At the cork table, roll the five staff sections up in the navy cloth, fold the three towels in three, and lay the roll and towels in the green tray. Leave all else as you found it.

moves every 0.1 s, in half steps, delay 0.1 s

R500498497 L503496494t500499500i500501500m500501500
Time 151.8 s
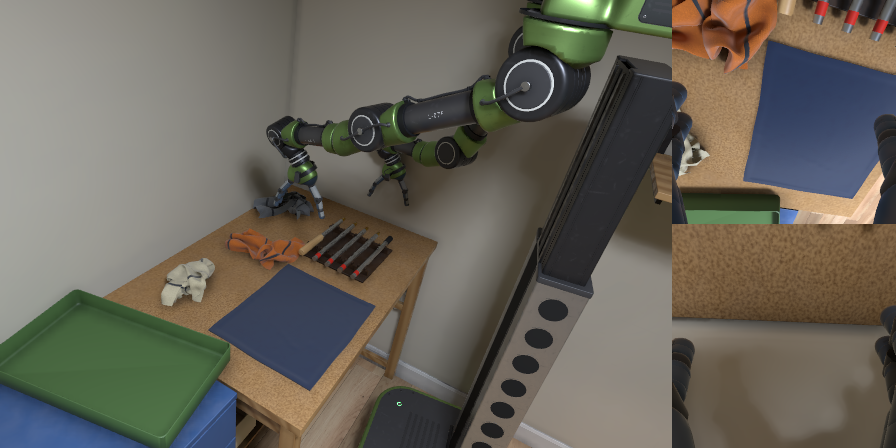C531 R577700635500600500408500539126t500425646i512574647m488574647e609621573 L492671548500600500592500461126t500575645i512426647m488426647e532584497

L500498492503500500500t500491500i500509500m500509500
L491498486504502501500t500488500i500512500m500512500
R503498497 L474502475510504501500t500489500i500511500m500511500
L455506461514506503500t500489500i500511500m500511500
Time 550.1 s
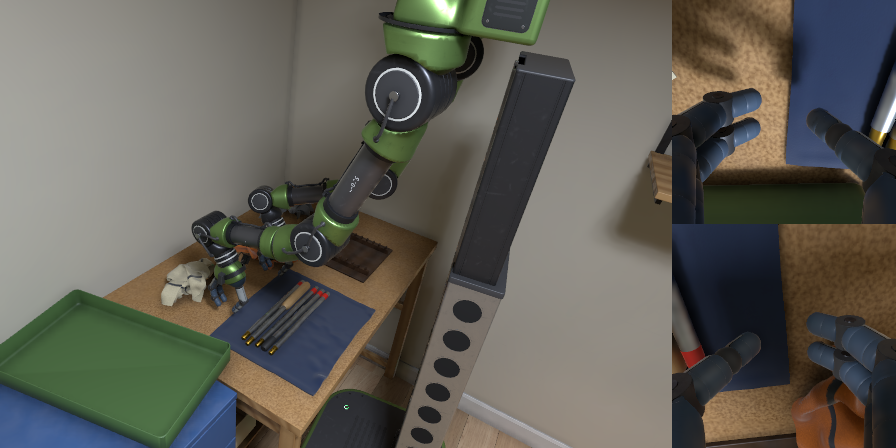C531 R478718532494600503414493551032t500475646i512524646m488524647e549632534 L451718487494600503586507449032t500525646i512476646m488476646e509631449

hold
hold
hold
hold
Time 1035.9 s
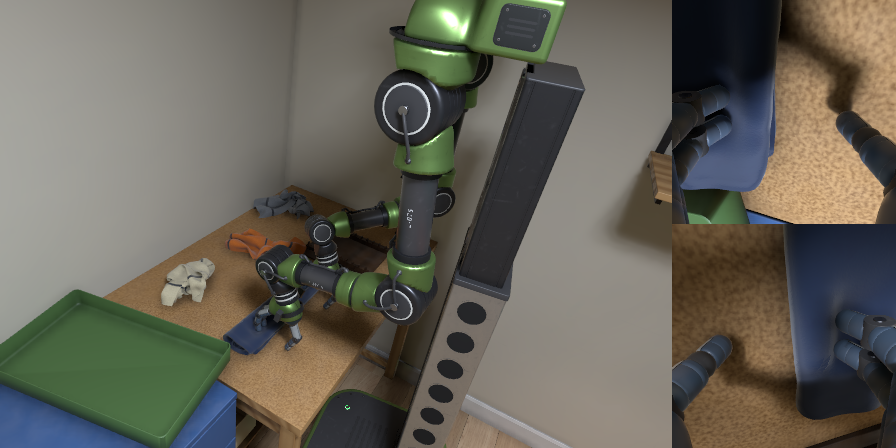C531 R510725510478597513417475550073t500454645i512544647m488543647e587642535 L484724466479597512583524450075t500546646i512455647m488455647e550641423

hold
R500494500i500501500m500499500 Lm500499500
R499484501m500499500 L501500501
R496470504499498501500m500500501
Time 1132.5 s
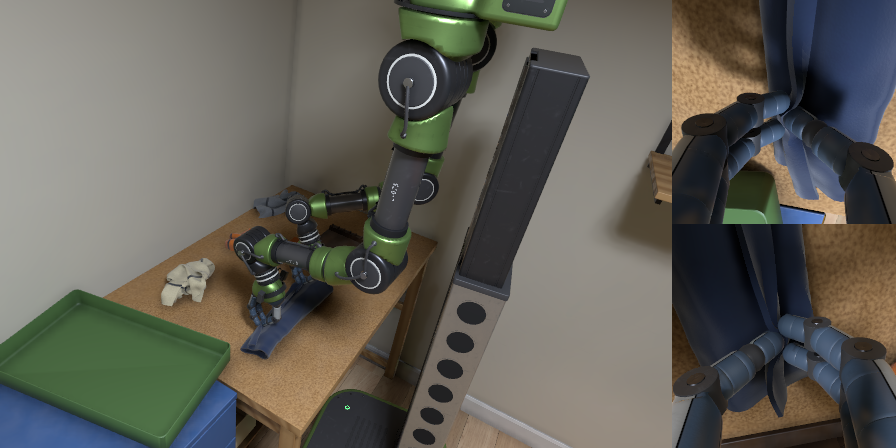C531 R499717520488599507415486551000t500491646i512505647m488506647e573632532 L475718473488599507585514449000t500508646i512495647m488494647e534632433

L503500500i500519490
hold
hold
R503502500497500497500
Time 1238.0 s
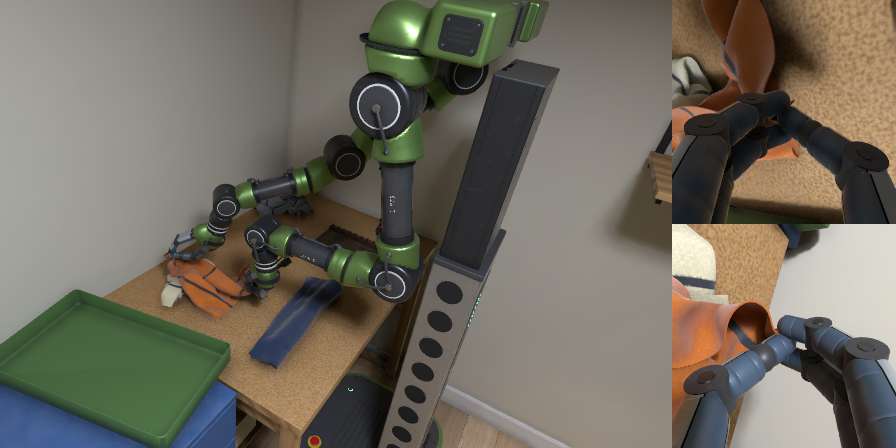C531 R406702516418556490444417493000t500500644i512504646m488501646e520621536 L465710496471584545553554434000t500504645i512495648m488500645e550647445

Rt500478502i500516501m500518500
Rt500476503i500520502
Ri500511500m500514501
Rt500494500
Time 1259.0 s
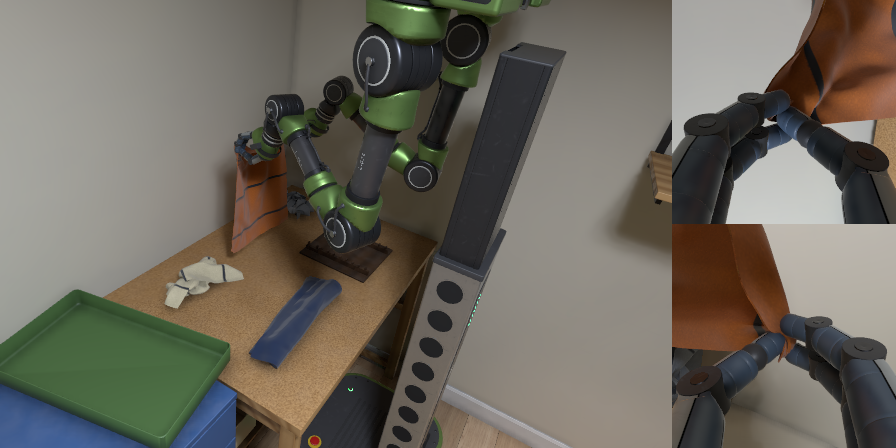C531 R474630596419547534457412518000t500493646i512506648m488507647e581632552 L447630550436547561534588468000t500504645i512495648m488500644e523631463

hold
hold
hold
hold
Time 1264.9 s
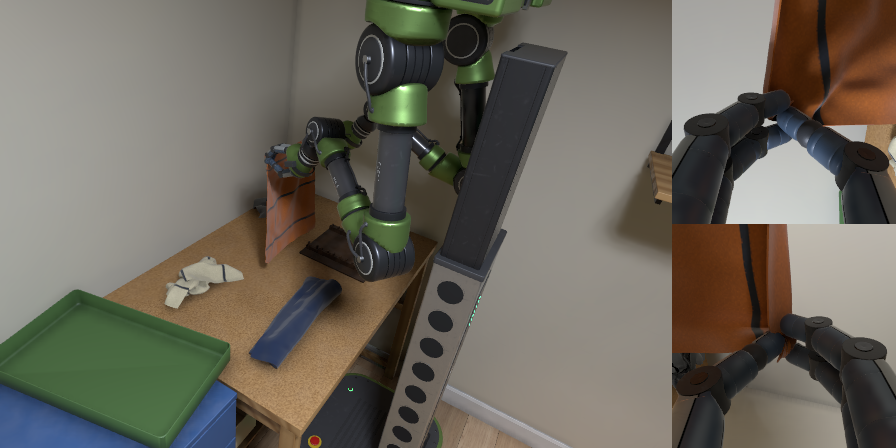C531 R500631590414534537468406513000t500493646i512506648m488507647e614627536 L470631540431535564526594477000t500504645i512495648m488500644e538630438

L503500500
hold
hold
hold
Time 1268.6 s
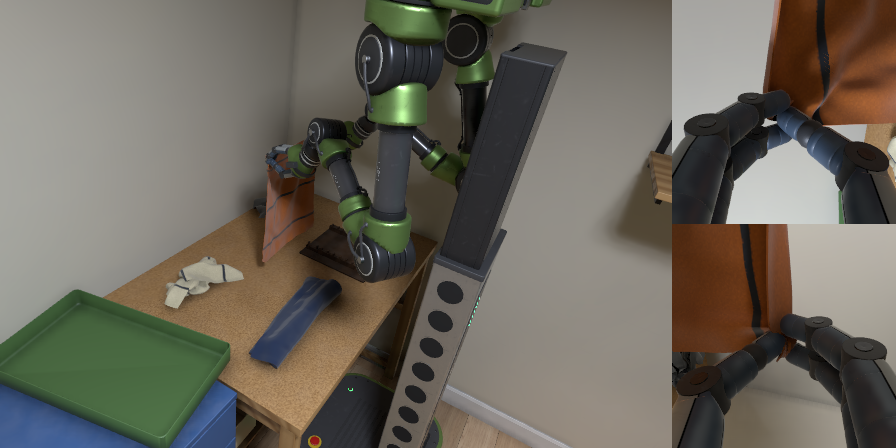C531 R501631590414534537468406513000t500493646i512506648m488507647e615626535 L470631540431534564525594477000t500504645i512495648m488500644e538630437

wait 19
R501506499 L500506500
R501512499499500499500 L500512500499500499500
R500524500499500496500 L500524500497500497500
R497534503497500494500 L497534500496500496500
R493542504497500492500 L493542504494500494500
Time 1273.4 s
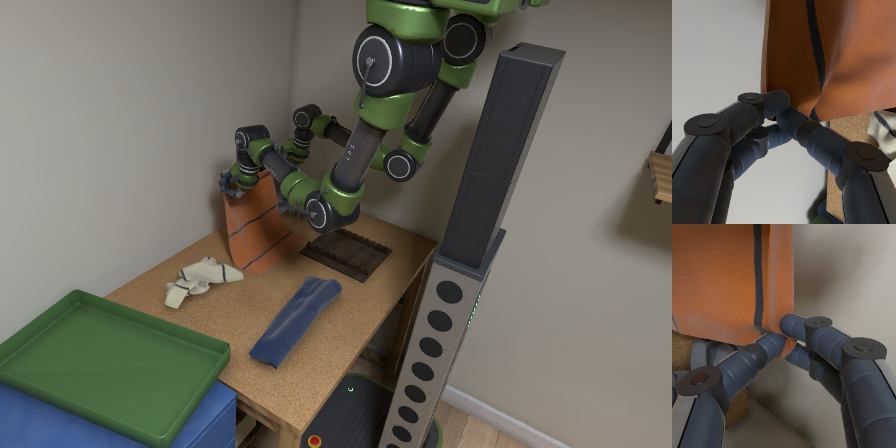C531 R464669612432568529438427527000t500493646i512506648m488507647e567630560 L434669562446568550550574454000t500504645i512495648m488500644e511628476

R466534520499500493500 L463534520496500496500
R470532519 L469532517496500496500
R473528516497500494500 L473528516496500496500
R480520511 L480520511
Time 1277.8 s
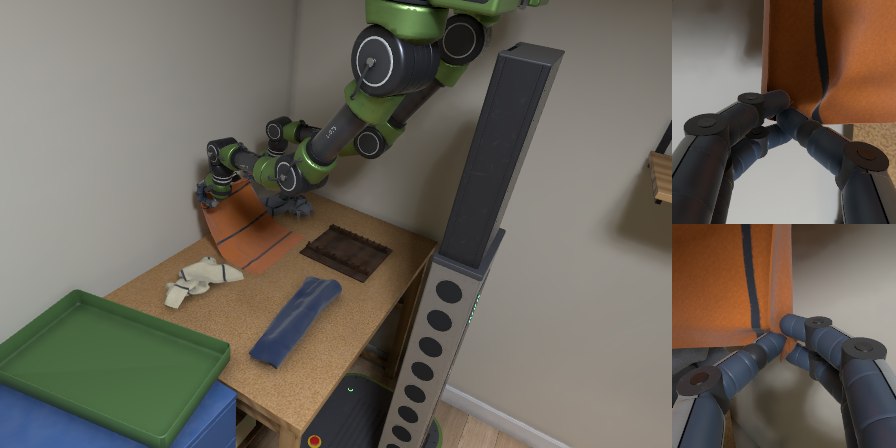C531 R444687625434570528436428528000t500493646i512506648m488507647e544619573 L413687574448570549551572453000t500504645i512495648m488500644e492615494

R501498499
hold
hold
L501500499
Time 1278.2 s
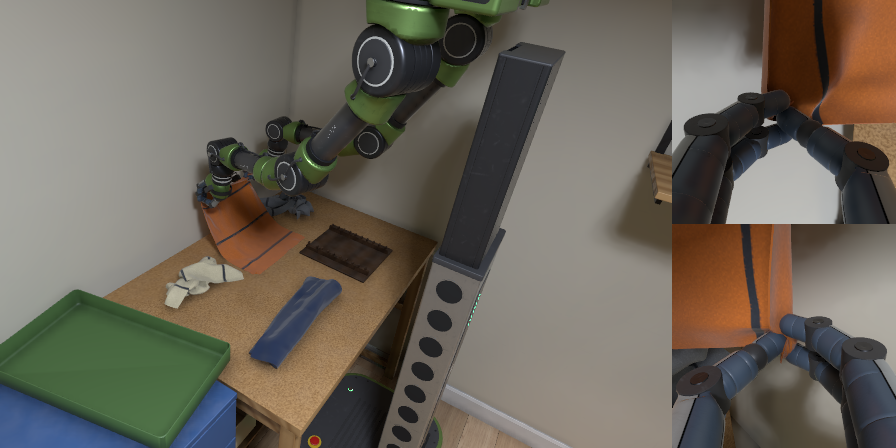C531 R443687625434570529436428528000t500493646i512506648m488507647e544619573 L413687574448569549551572453000t500504645i512495648m488500644e492615494

R501506499e497506503 L501506499e496506504
R503522497e497522503 L503522497e496520504
R503542497e494538503 L503542497e496536504
R501556499e494546503 L501556499e494544506
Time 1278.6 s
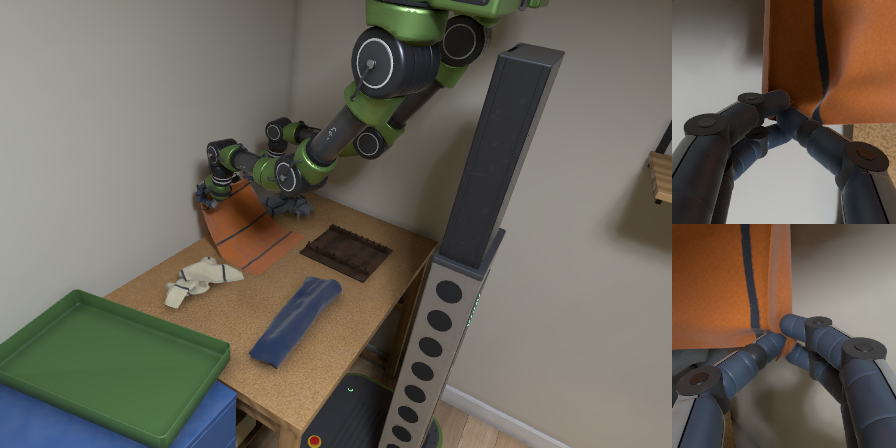C531 R443688625434570529436428528000t500493646i512506648m488507647e544620573 L413688574447569549551572453000t500504645i512495648m488500644e492616494

R501562499e493550504 L501562499e494548506
R501558499e494550503 L501558499e496550504
R501552499e497550503 L501552499e497550503
R503542497e499552501 L501540499e499552501
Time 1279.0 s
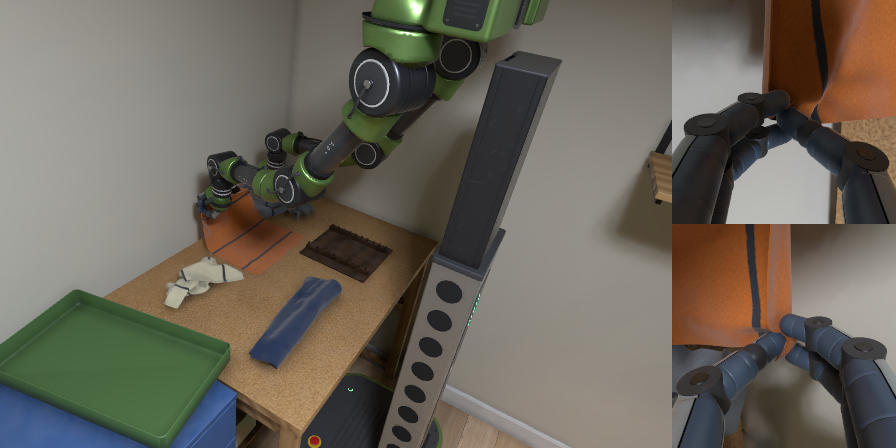C531 R443698625434570529436428528000t500493646i512506648m488507647e544629573 L413699574448570549551572453000t500504645i512495648m488500644e492625495

R503526497e499538501 L503524497e499538501
hold
hold
R501498499
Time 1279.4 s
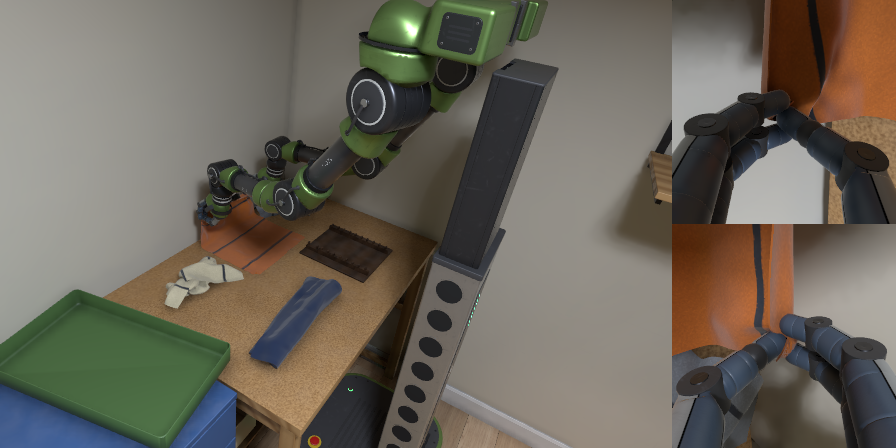C531 R444704625434570529436428528000t500493646i512506648m488507647e544637573 L413704574448570549551572453000t500504645i512495648m488500644e492633494

hold
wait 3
R503502497 L503502497499500499500
R506506497499498496500 L504506496497500497500
R510514493496498493500 L508516494494500494500
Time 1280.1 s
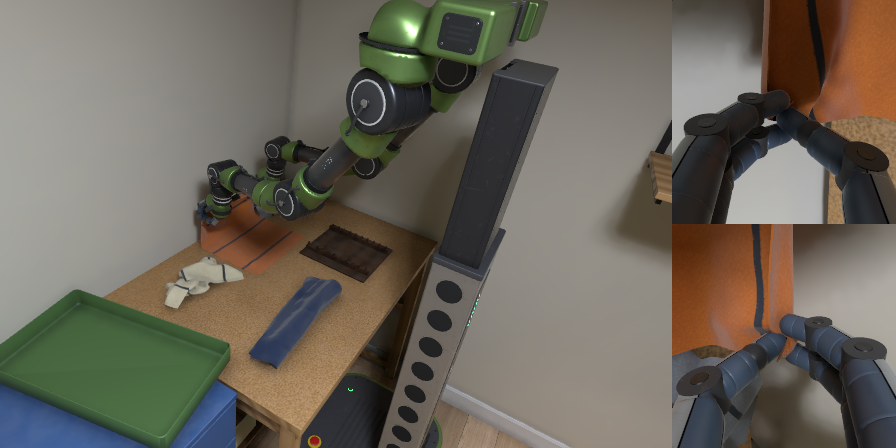C531 R443704625434570529436428528000t500493646i512506648m488507647e544636573 L413704574448570549551572453000t500504645i512495648m488500644e492633494

R514520491494498489500 L513522490491500492500
R521526487494500486500 L520526489490500490500
R524526484494500486500 L525526483490500490500
R531526480496500487500 L532526481490500490500
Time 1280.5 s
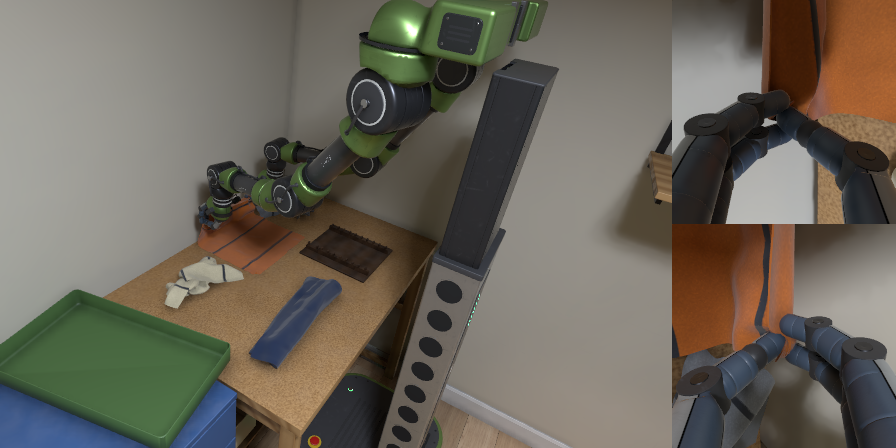C531 R446708623438574526432433529000t500493646i512506648m488507647e543635573 L415708573451574546554567450000t500504645i512495648m488500645e491631496

R534524477496500487500 L537526477490500490500
R537524477496500487500 L537524477491500489500
R535526479494500486500 L535526479491500489500
R534528480493500487500 L531526480491500489500
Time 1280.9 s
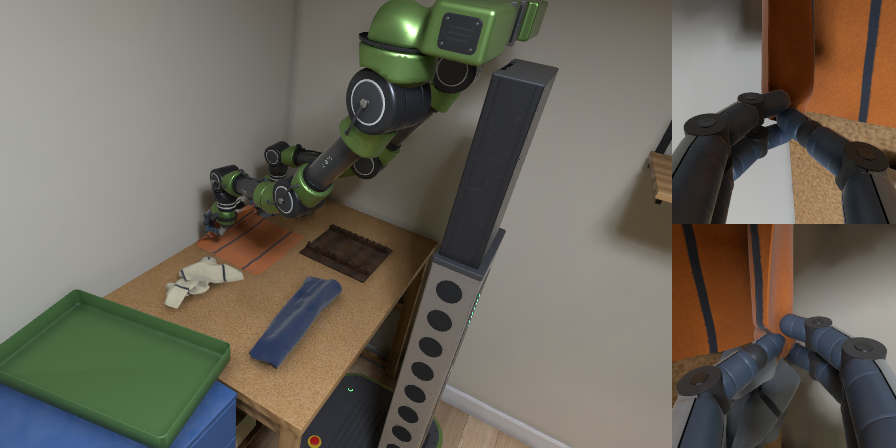C531 R451712620444579524427439531000t500493646i512506648m488507647e544636572 L421713570455579542558561446000t500504645i512495648m488500645e492632495

R530530481493500487500 L530530481490500490500
R527528484494500489500 L527528484490500490500
R523526486497500489500 L525526486491500492500
R518518487497500492500 L518518487493500493500
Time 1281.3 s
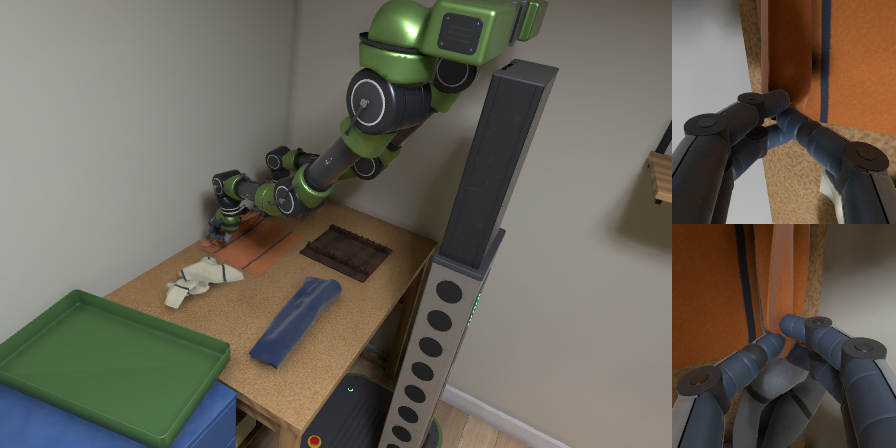C531 R456718617450584521423446533000t500493646i512506648m488507647e544636572 L426718567460584537561554443000t500504644i512495648m488500645e492632496

R513512490499500493500 L513512490
L507506493497500497500
hold
hold
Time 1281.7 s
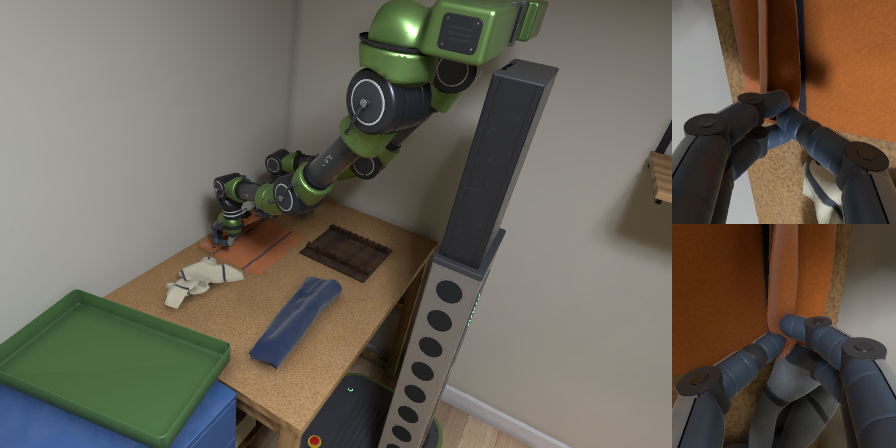C531 R458721616454586520420450534000t500493646i512506648m488507647e543636572 L428721565463586534563550441000t500504644i512495648m488500645e492631497

hold
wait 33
R506502497499500499500 L506500497499500499500
R508504494499500496500 L507504496497500497500
R513510493496500493500 L513508493494500494500
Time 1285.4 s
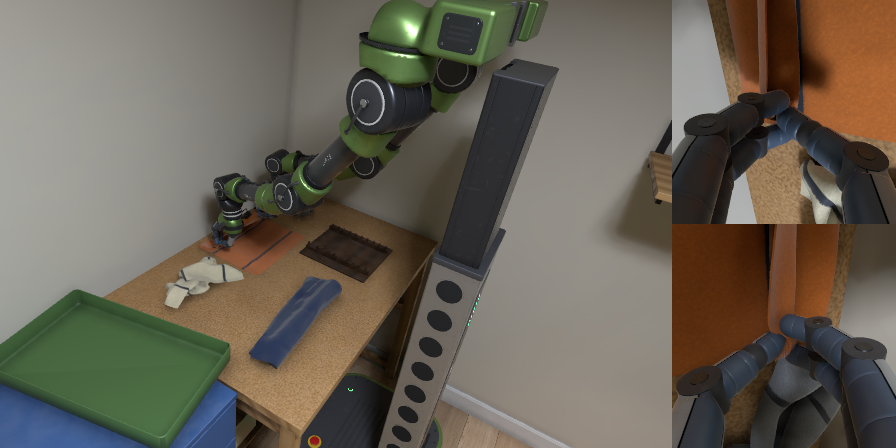C531 R459721615455587519420451534000t500493646i512506648m488507647e543636572 L429722565464587534564549441000t500504644i512495648m488500644e491630497

R516512490494500489500 L516512490491500492500
R516512490494500489500 L516512490491500492500
R511508491497500492500 L513508493493500493500
L508504494
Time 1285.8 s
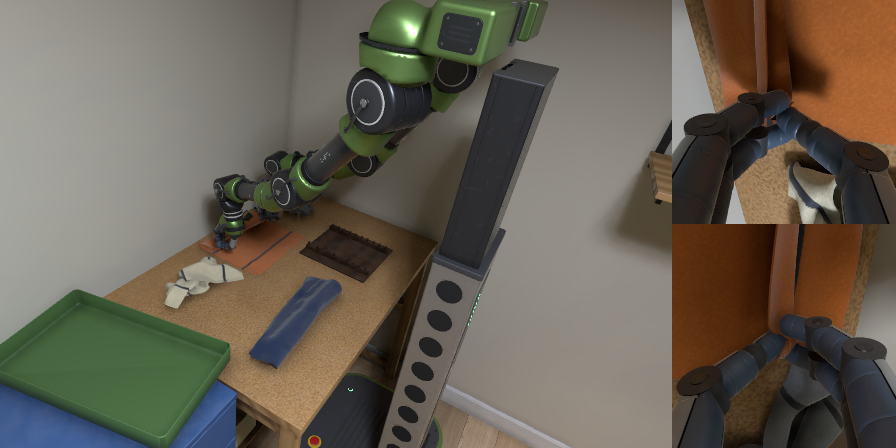C531 R461724614460590517417457535000t500493646i512506648m488507647e541635573 L431724564468590529566543438000t500503644i512495648m488500644e489628500

R504502496500500497500
hold
hold
hold
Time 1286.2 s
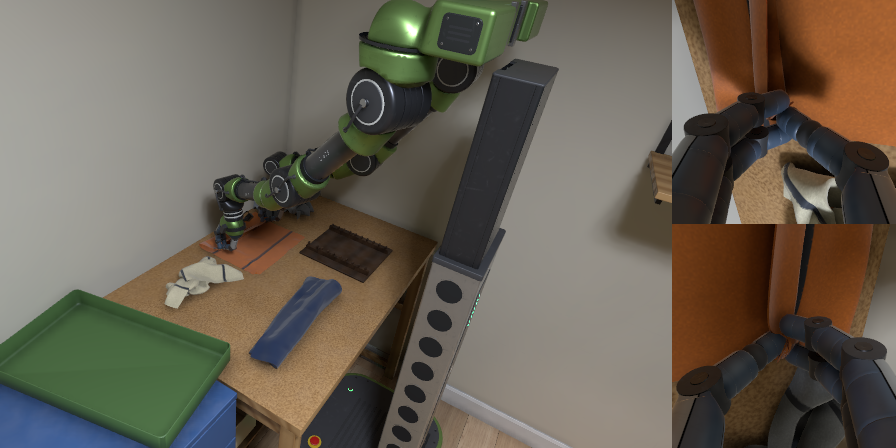C531 R462724614461591517417458535000t500493646i512506648m488507647e540634573 L431724564469591529566543438000t500503644i512495648m488500644e489628500

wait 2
Lm500512493
Rt500519489i500486492m500487493 Lt500486492i500515492m500506496
Rt500500496i500502497m500502498 Lt500504498i500497497m500490500
Rt500484499i500516499m500516500 Lt500517501i500484499m500483502
Rt500480500i500519499m500518500 Lt500519502i500486499m500478503
Rt500482502i500517501m500516501 Lt500520502i500482500m500482502
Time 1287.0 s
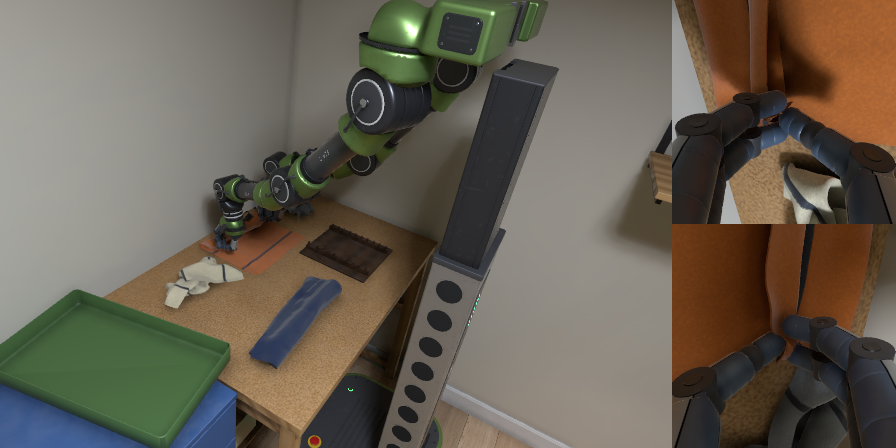C531 R462724614461591517417458535011t500485645i512513646m488514646e540634573 L431724564469591529566542438007t500513644i512487646m488489645e489627500

Rt500492500i500509500m500507500 Lt500510501i500490500
Rt500498500i500503500
hold
hold
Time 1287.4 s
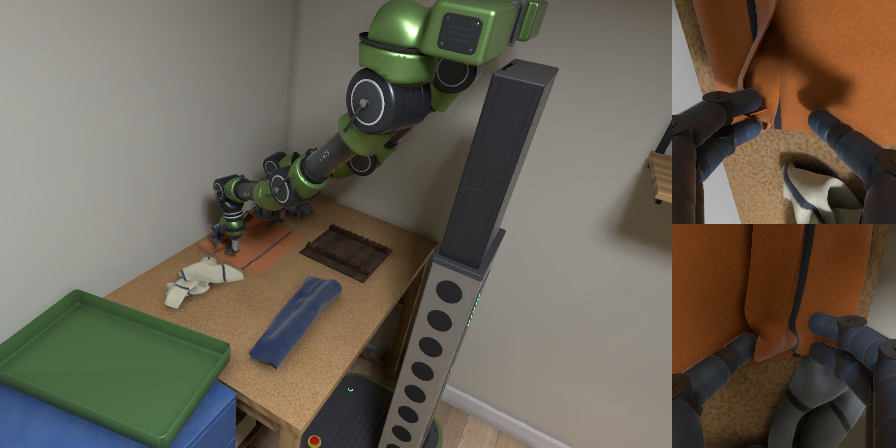C531 R462724614461591517417458535035t500473645i512525646m488525646e540634573 L431724564469591529566542438034t500526646i512475647m488475646e489627500

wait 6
R507496496 L508496494499500499500
R514496491499500499500 L513496490
R525492486497500494500 L524492484497500494500
R534488480496500490500 L535488479496500493500
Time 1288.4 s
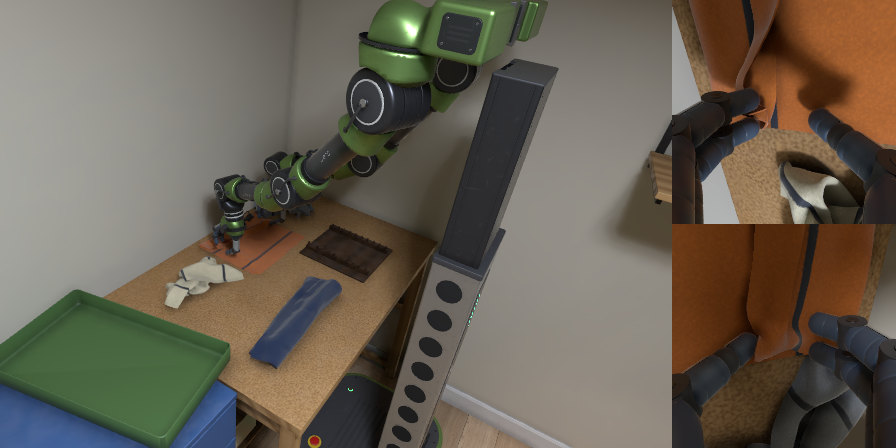C531 R463724613462591516416458535035t500473645i512525646m488525646e541635573 L432724563469591528566541438034t500526646i512475647m488475646e490628500

R542478474496500487500 L542480474493500490500
R547472470494500486500 L548472471489500489500
R548466469494500486500 L549464470489500489500
R549466470493500484500 L551464469489500489500
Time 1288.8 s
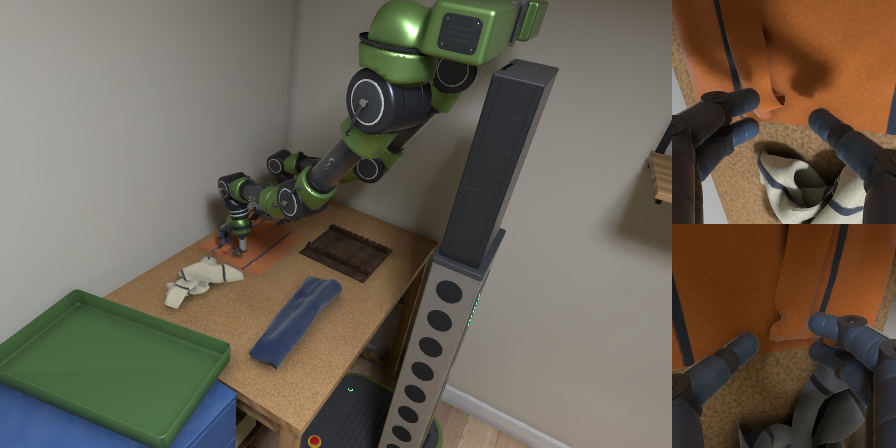C531 R471720608469594513413467537035t500473645i512525646m488525646e548639569 L440720558475594523569533436034t500526646i512475647m488475646e496634494

R552474470494502486500 L551474469491496489500
R554486471494506489500 L552486470491490489500
R556496469496510493500 L554496469493486490500
R558498470497512497500 L556500469493482493500
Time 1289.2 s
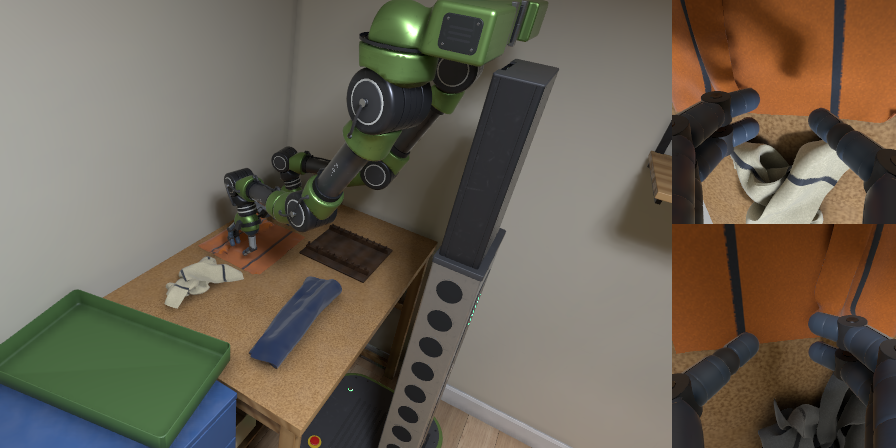C531 R480717603476597511412474540035t500473645i512525646m488525646e554642566 L449717553481597517574526437034t500526646i512475647m488475646e501638489

R561500470501512501500 L558500467493482493500
R561500470501512504500 L559500466496482493500
R556502471503512506500 L555500467497482494500
R551502474501510504500 L551502471501484496500
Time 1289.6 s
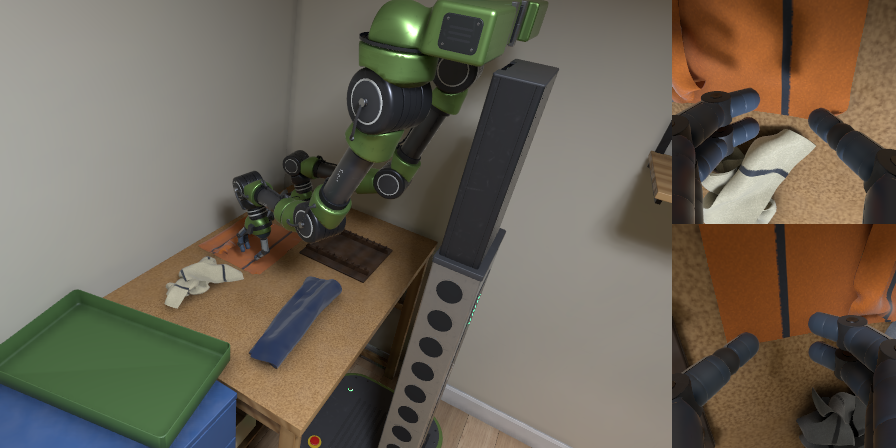C531 R490717598475596513416472546035t500473645i512525646m488525646e565647560 L459717547483598512581521445034t500526646i512475647m488475646e507642483

R540502480501508504500 L538502479501488499500
R527502487 L527502484503492500500
R514500494
R506500497500502500500 L507500496
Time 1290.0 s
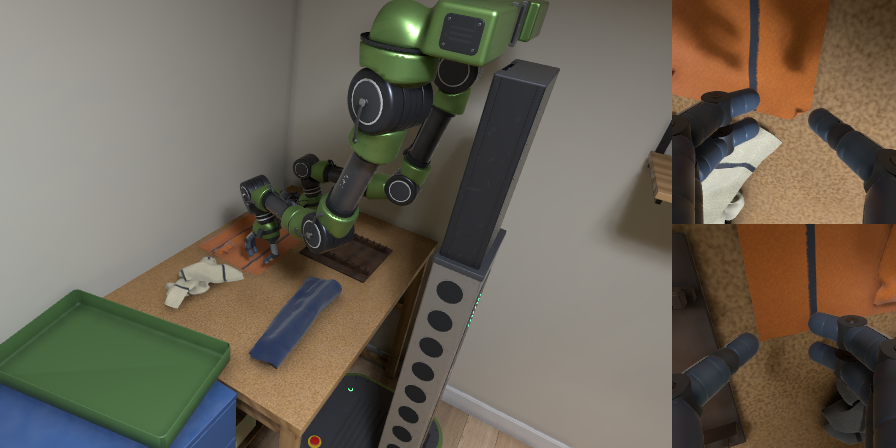C531 R495717596474596514418471549035t500473645i512525646m488525646e571648557 L464717544482598512584521450034t500526646i512475647m488475646e511644479

hold
hold
R501498499
hold
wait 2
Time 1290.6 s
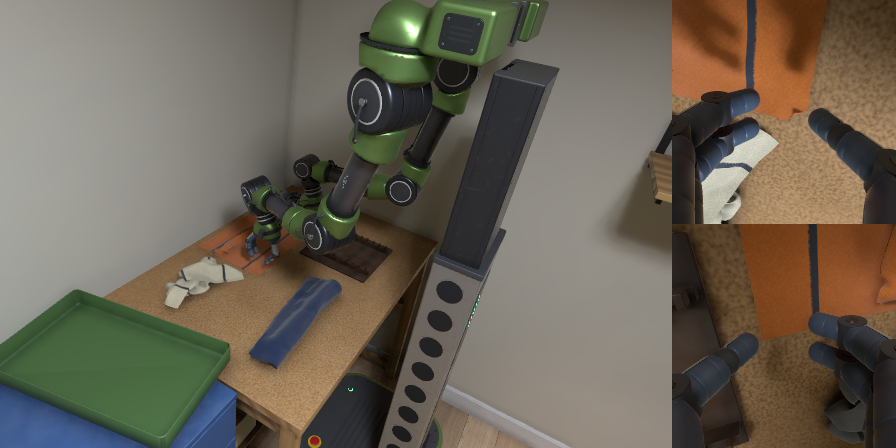C531 R495717596474596515418471550035t500473645i512525646m488525646e572648557 L465717544482598512584521450034t500526646i512475647m488475646e511645478

R501502499499500499500 L501504499499500499500
R501508499497500497500 L501508499497500497500
R501516499496500493500 L501516499497500494500
R501524499496500490500 L503524497494500492500
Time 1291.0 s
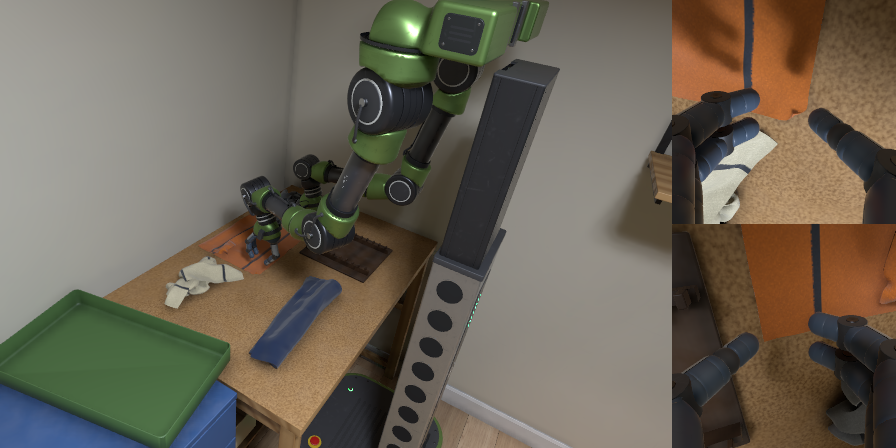C531 R495718596475596514418472550035t500473645i512525646m488525646e571648557 L465718544483598511584520450034t500526646i512475647m488475646e511645479

R501532499493500487500 L504532496491500489500
R501536499491498483500 L504536496490500487500
R500536500490498482500 L504538496490500487500
R500532500491500483500 L504534499491502489500
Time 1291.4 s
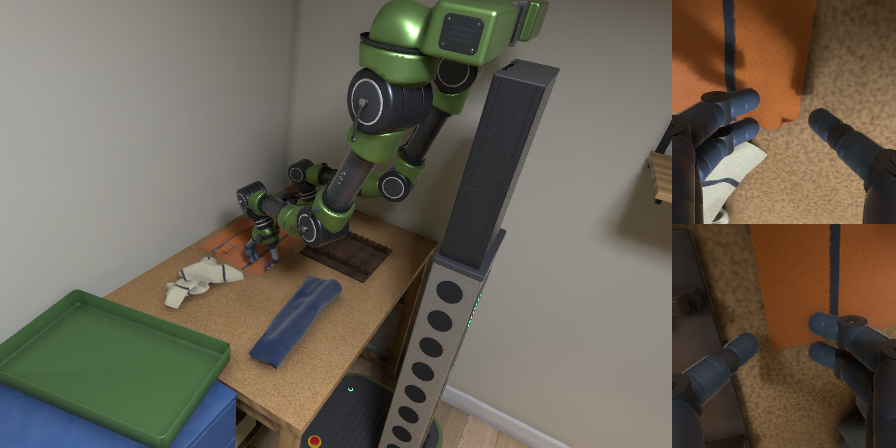C531 R496725596485598509416483551035t500473645i512525646m488525646e564646561 L465725544491599506586511449034t500526646i512475647m488475646e506642484

R501524499493500487500 L504524499494502492500
R503516497494500492500 L503514497497500494500
R503506497497500494500 L503506497
hold
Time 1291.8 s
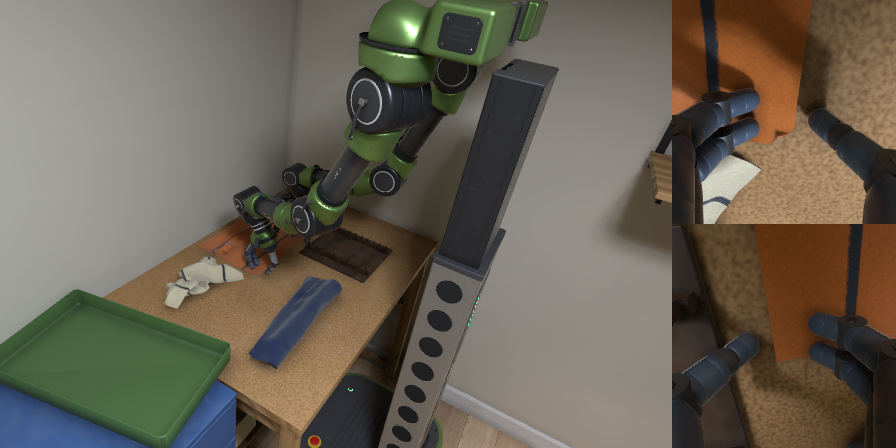C531 R496728596491600505415490551034t500474645i512525646m488525646e559644564 L466728544495600503586506449034t500526646i512475647m488475646e503640488

R501502499
Lt500501500
hold
Rt500499501 Lt500502500
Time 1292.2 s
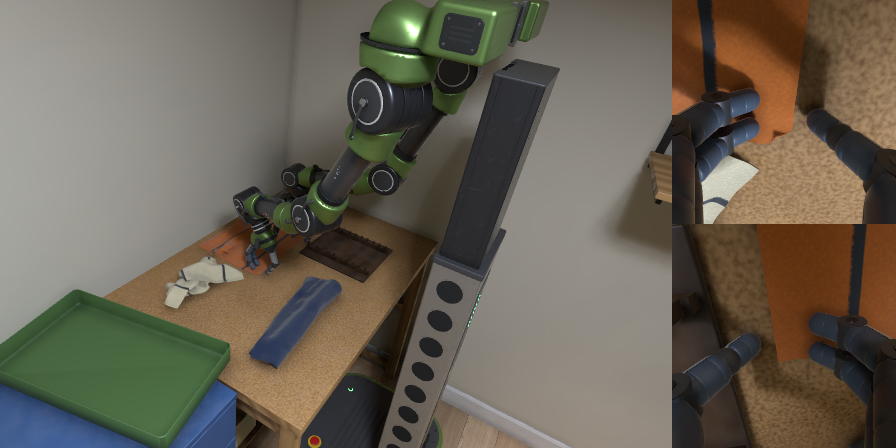C531 R496728596492600505415491551033t500475645i512525646m488525646e558644564 L466729543495600503586505449033t500525645i512475647m488475646e503640488

Rt500504500i500496500m500495500 Lt500496500i500505500m500505500
R497502500 L497500500
R496502501t500504500i500496500 L496500501i500505500m500505500
R492502503t500504500i500496500m500495500 L492500503t500495500i500505500m500505500
R493502504t500504500i500496500m500495500 L492500503t500495500i500505500m500505500
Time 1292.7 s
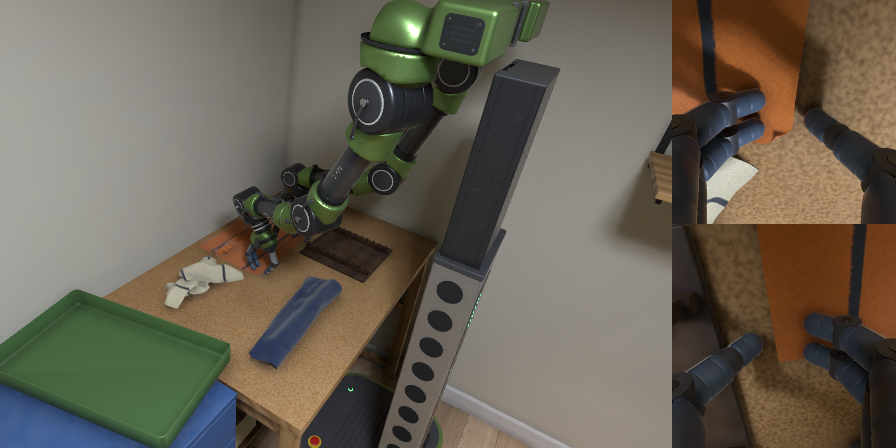C531 R496728596492600505415491551027t500477645i512522646m488521646e558644564 L466729543495600503586505449026t500523645i512479647m488480646e503639488

R492502506i500496500m500495500 L493500504t500495500i500505500m500505500
R492502506t500505500i500496500m500495500 L493500504t500495500i500505500m500505500
R492502506i500496500m500495500 L493500504t500495500i500505500m500505500
R493502504t500505500i500496500m500495500 L494500503t500495500i500505500m500505500
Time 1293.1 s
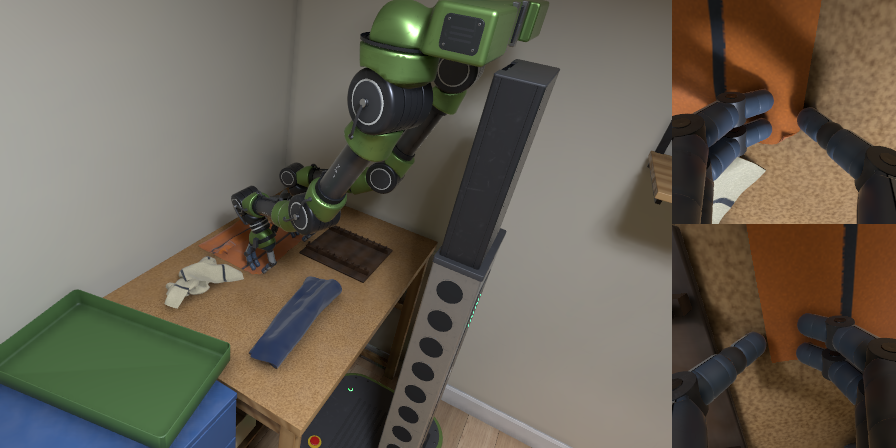C531 R494728596493600504415491551020t500479645i512517646m488515646e556643565 L464729544495600503586505449016t500518645i512485647m488485647e502639490

R493502504t500505500i500496500m500495500 L494500503t500495500i500505500m500505500
R492502503t500505500i500496500m500495500 L493500504t500495500i500505500m500505500
R492502503t500505500i500496500m500495500 L493500504t500495500i500505500m500505500
R493502504t500505500i500496500m500495500 L494500503t500495500i500505500m500505500
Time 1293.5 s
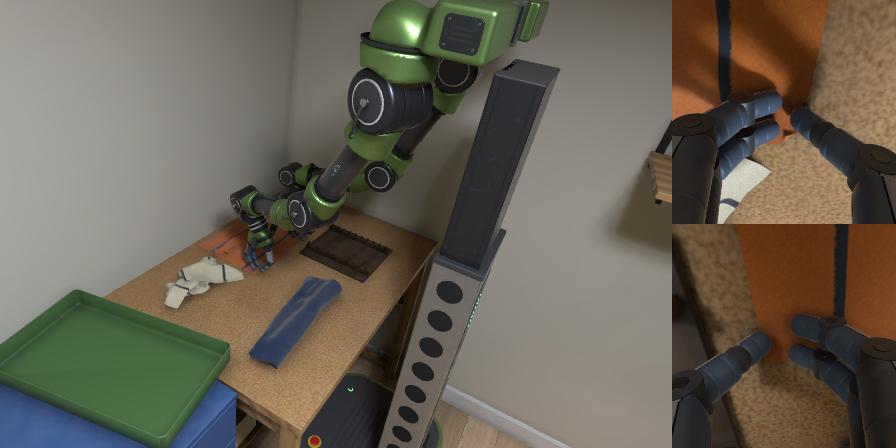C531 R493728597492600505415491551010t500483646i512512646m488509647e554642566 L463729545495600503586506449003t500512646i512491647m488492647e500637491

Rt500505500i500496500m500495500 Lt500494500i500505500m500505500
Rt500506500i500495500m500495500 Lt500494500i500506500m500505500
Rt500506500i500495500m500495500 Lt500494500i500505500m500505500
Rt500506500i500495500 Lt500497499i500502499m500502499
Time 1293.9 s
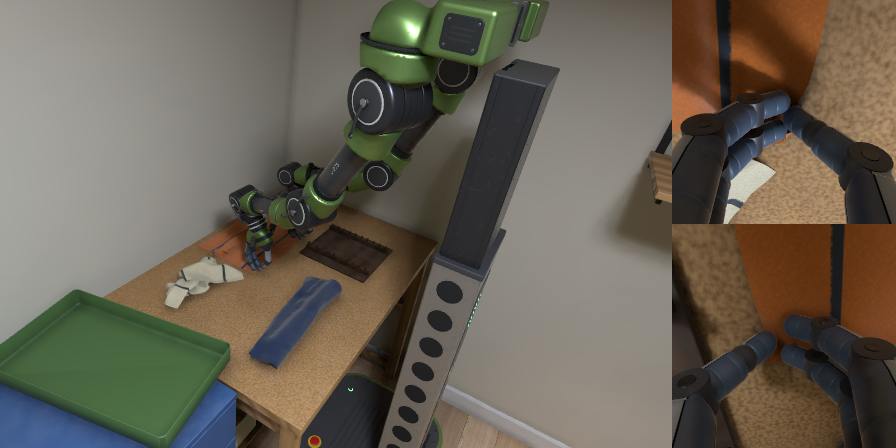C531 R492728598492600504415491551000t500488646i512507647m488503647e554642567 L462728545495600503586506449000t500507647i512496647m488496647e500637491

Rt500506500i500495500 Lt500488494i500509496m500509496
R497502500t500507499i500495500 Lt500480489i500515492m500515492
Rt500507499 Lt500475485i500519490m500519490
Ri500499500
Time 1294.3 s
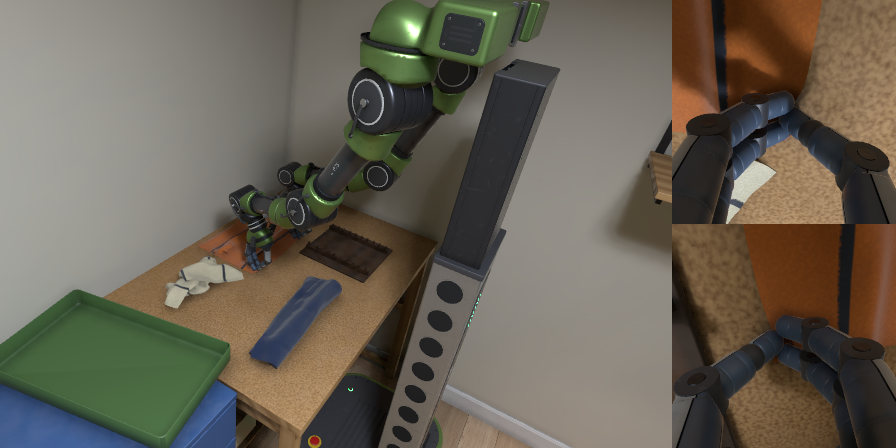C531 R492728598492600505415491551000t500492647i512502647m488502647e554642567 L462729545495600503586506449000t500504645i512499646m488499646e500637492

Rt500511495i500493496m500492496 Lt500478487
Rt500519489i500486492m500485492
Rt500524485i500481490m500480489
hold
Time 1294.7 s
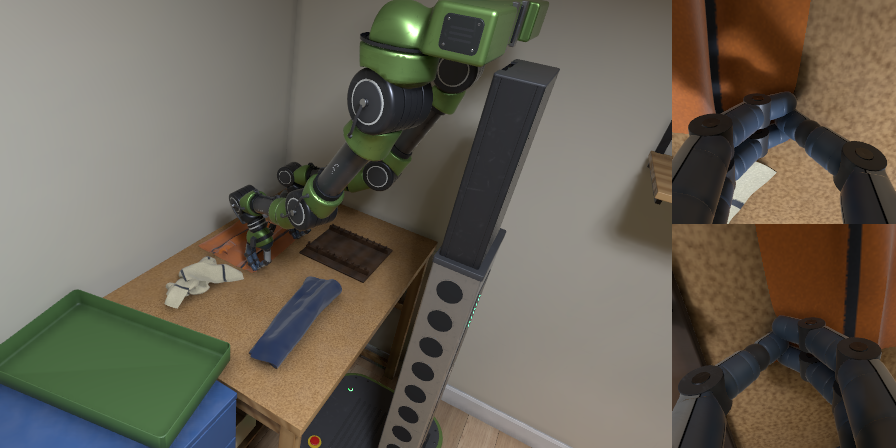C531 R492729598492600505415491551000t500495645i512500646m488500646e554642567 L462729546495600503586506449000t500502644i512500646m488500646e500637491

Rm500482490
R501496499 L500496500
R500492500 L497492500
R496482501501500504500 L494482503
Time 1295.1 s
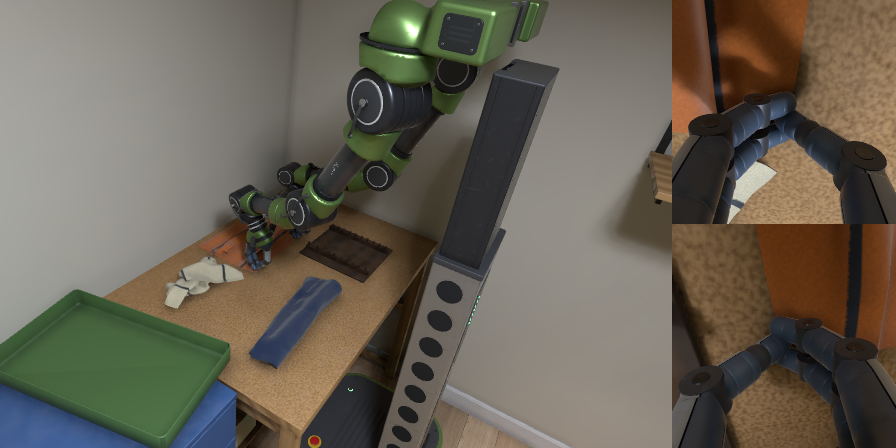C531 R492728598492600505415491551000t500496644i512499646m488499646e554642566 L462729546495600503586506449000t500502644i512500646m488500646e500637491

R493472504503500508500t500521488i500484491 L492472503
R490464504506500514500 L489464506
R490462504509500517500 L489462506
R492466503509500514500t500498501i500505501m500505501 L492466506501500501500
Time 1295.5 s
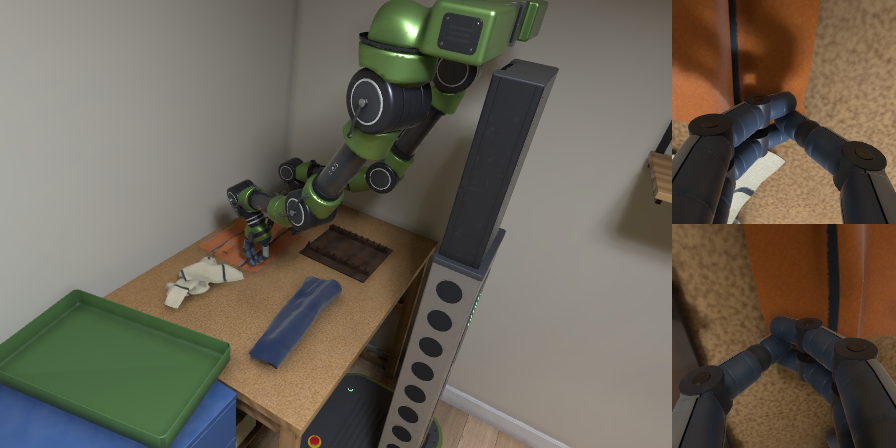C531 R490724599487599507415485551000t500497644i512499646m488499646e556643565 L460724547495600503586506449000t500502644i512500646m488500646e500637491

R494476503507500510500 L494474503504500504500t500503501i500496500m500496500
R497486503m500504500 L497486500
R499494501t500505498i500498498m500498498 L499494499503498503500i500497500m500497500
Lt500492496i500506497m500506497
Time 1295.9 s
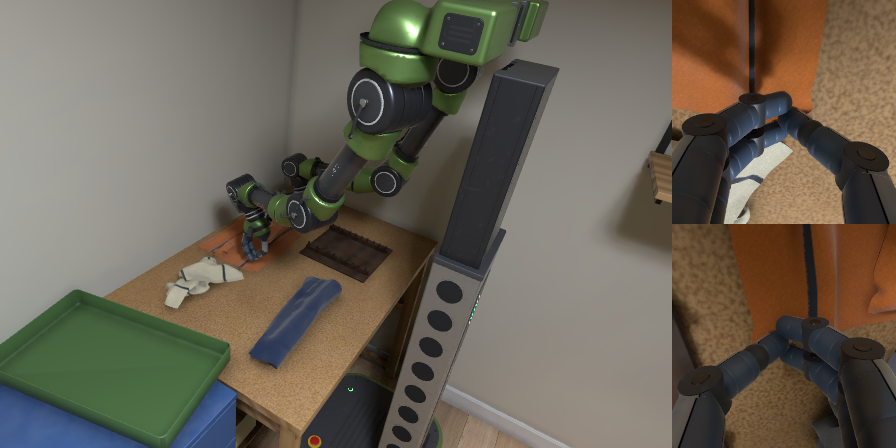C531 R489720600481598511416478550000t500495645i512503646m488503646e560645563 L459720547493600505586508449000t500505645i512496646m488496646e501638490

Rt500502500i500499500m500499500 L501498499501500501500t500493497i500506498m500506498
Rt500501500 Lt500499500i500502500m500502500
R503498497i500499500m500500499 Lt500501500i500500501m500500501
Rt500499500i500501500m500501500 Lt500501500i500499500m500499500
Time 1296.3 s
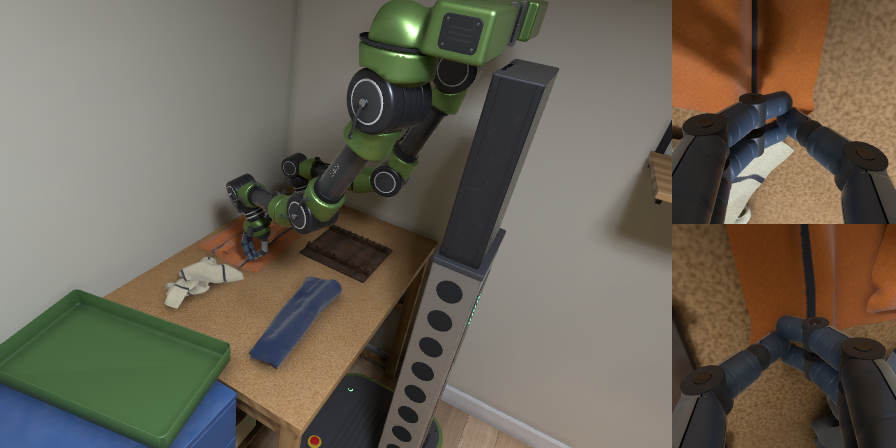C531 R489720600481598511416478550000t500496645i512503647m488504647e560645563 L459720547493600505586509449000t500504645i512497647m488497647e501638489

hold
Rt500500499i500500499m500499500
Rt500501499i500499499 Lt500499499i500501499m500501499
Rt500502499i500498499m500498499 Lt500498499
Rt500503499m500498499
Ri500498500 Li500502500m500502500
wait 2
Rt500502500 Lt500499500i500501500m500501500
Rt500501500i500499500m500499500
Lt500499500i500500499
Rt500500499i500500499m500499500 Lm500500499
Ri500500499m500499500
hold
Rt500503499i500498500m500498499 Lt500499499i500501500m500501500
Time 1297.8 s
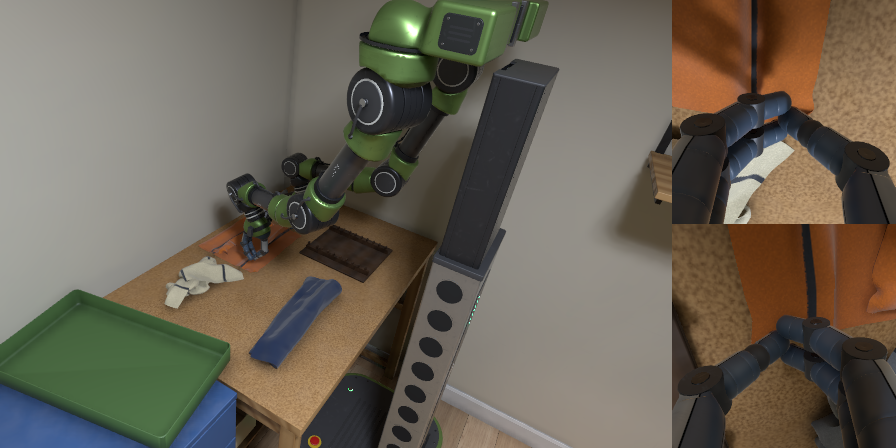C531 R489720600481598511416478550000t500496645i512503647m488503646e560645563 L459720547493600505586509449000t500504645i512496646m488496646e501638489

hold
Lt500499499
Rt500502500 Lm500502499
Rt500501500i500499500m500499500 Li500502499
hold
Rt500501500i500500499m500500499 Lt500498499
Rm500500499
hold
Rt500501499i500499500m500499500
Rm500498500
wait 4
R501500499t500499500i500501500m500501500 L503500497t500501500i500499500m500499500
R503502497499500499500t500491500i500509500m500509500 L504502496t500509501i500490501m500490501
R507504496497500497500t500483501i500514500m500514500 L508506494t500519501i500481501m500481501
R508508494496500493500t500481500i500519500m500519500 L511508494t500520501i500480501m500480501
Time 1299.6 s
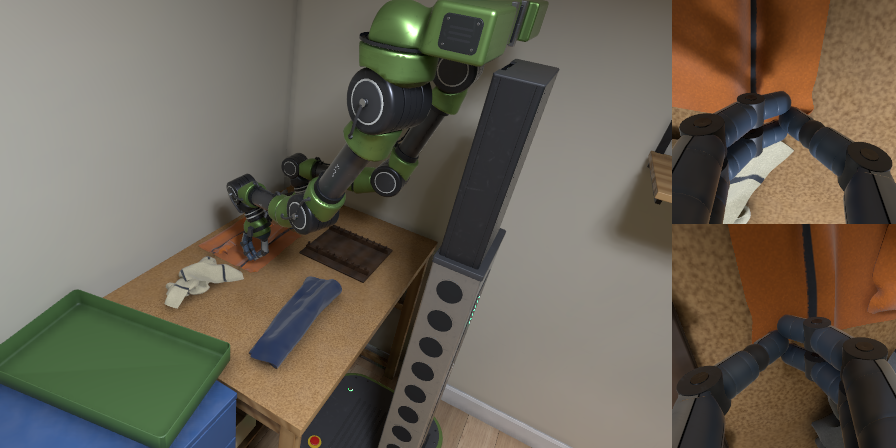C531 R489720599481598510416479550000t500490645i512508646m488508647e560645563 L459720547493600505586509449000t500509645i512492646m488492647e501639489

R510512493496500490500m500515500 L513512493i500486500m500486500
R510514493494500489500t500493500i500509500 L513514493t500506500
R508516494493500487500 L510518493499500501500
R506518497493500487500 L508520494
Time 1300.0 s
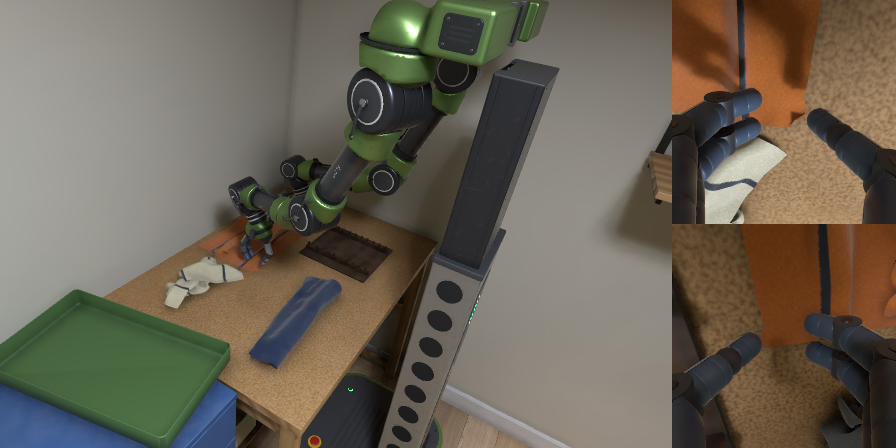C531 R491722599486599508415484551031t500475645i512523646m488524647e558644564 L461722546493600505586509449033t500526646i512476647m488476647e502639488

R503522497493500487500 L504522496497502497500
R501522499493500487500 L501522499494502492500
R501522499493500487500 L499520499493500490500
R500518500494500489500 L500518500493500490500
